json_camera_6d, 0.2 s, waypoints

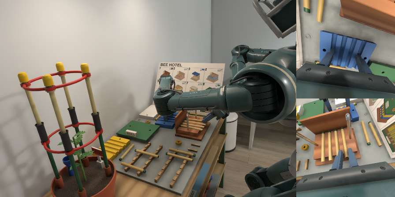R 287 106 1016, -54 58 61, 49 -38 79, 18. L 113 103 1129, 10 92 38, -44 38 -81, 64. Base. Camera 566, -11 -92 -37
{"right": {"position": [0.287, 0.106, 1.016], "rotation": [-0.690, -0.719, 0.078, 0.487, -0.382, 0.786], "gripper": 0.018}, "left": {"position": [0.113, 0.103, 1.129], "rotation": [0.892, 0.089, -0.444, -0.442, 0.380, -0.813], "gripper": 0.064}, "base": [0.000, 0.000, 0.000]}

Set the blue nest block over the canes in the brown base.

{"right": {"position": [0.304, 0.080, 1.009], "rotation": [-0.701, -0.704, 0.113, 0.502, -0.374, 0.780], "gripper": 0.018}, "left": {"position": [0.109, 0.068, 1.115], "rotation": [0.892, 0.089, -0.443, -0.441, 0.381, -0.812], "gripper": 0.054}, "base": [0.000, 0.000, 0.000]}
